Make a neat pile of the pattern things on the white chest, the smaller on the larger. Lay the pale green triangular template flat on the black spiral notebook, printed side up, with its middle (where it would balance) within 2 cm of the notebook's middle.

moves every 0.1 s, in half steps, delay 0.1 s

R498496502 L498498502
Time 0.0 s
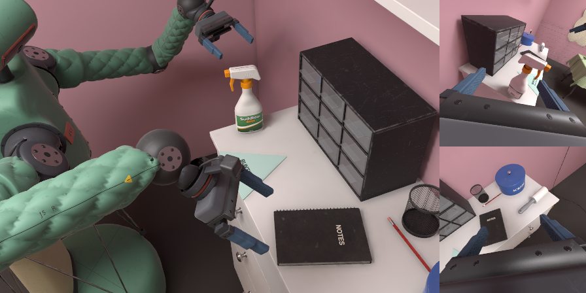C544 R508659365572569489484501401110e357625313 L500674531560533427423496436110e413744641

R498494502 L498494502
R498488502e513492498 L498488502e503492496
R496478501e511480498 L496478501e501484496
R496468501e511470498 L496468501e500474498
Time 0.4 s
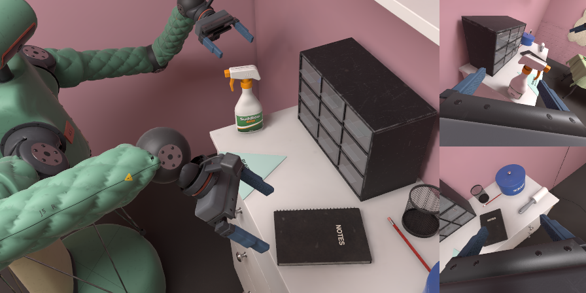C544 R509658365572569489484501401110e357624313 L500673531559533427423496436110e413743641

R496462501e513464498 L496462501e500466498
R498454502e513460498 L498454502e503460496
R498446502e513458498 L498448502e507456497
R498446502e512458500 L498446500e507454497
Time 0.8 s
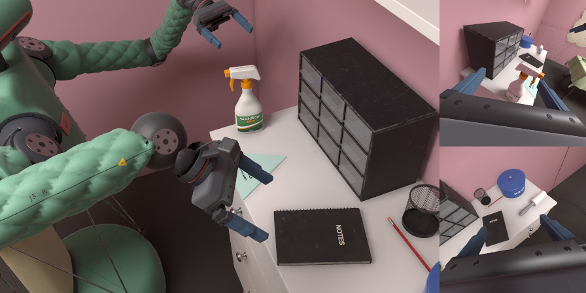C544 R508649365572569489484501401110e357617313 L500664531559533427423496436110e413736641

R498452502e513460498 L498454502e505460497
R496456501e513460498 L498458502e501464496
R496452501e513458498 L498454502e503460496
R498456502e513458498 L496456501e500460498
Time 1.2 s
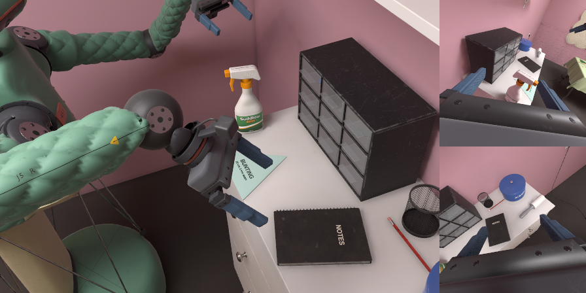C544 R508639365572569489484501401110e357608313 L500654531559533427423496436110e414726641

R498456502e513458498 L496456501e500462498
R496454501e513460498 L498458502e503462496
R496454501e513460498 L498456502e503462496
R498456502e513458498 L498456502e503460496
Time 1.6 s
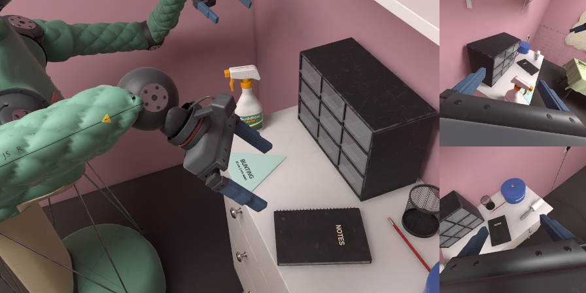C544 R508630365572569489484501401110e356598313 L500645531559533427423496436110e414717641

R498458502e513460498 L496458501e500462498
R496456501e513460498 L496456501e503462496
R496456501e513458498 L498458502e501462496
R498454502e513456498 L498456502e501460496
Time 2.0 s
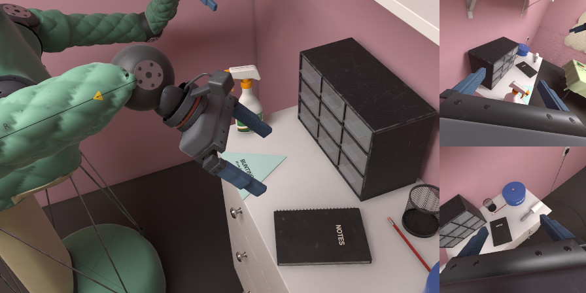C544 R508621365572569489484501401110e356589313 L500635531559533427423496436110e413707641

R498452502e514458499 L496454501e503460496
R496456501e513460498 L496456501e503462496
R496454501e513458498 L498454502e503460496
R496452501e514458499 L498454502e503458496
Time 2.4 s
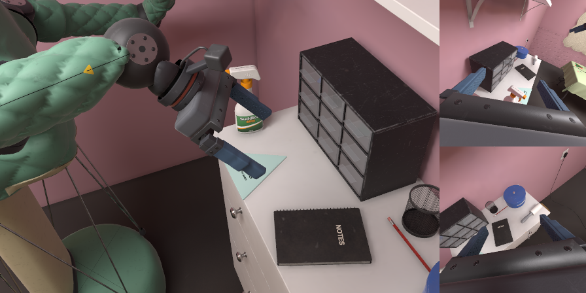C544 R508612365572569489484501401110e356580313 L500626531559533427423496436110e413698641

R498454502e514458499 L496456501e502460498
R498458502e514460499 L496460501e500464498
R496456501e514460499 L498458502e503462496
R496456501e513460498 L498456502e503462496
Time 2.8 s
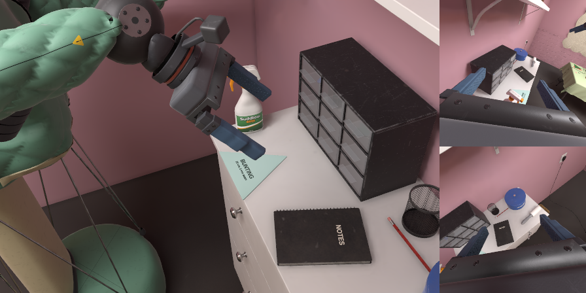C544 R508602365572569489484501401110e356571313 L500617531559533427423496436110e413689641

R496458501e514460499 L496458501e501464496
R496468501e515462497 L496468501e497470495
R498476502e515470497 L498478502e496480497
R498486502 L498486502
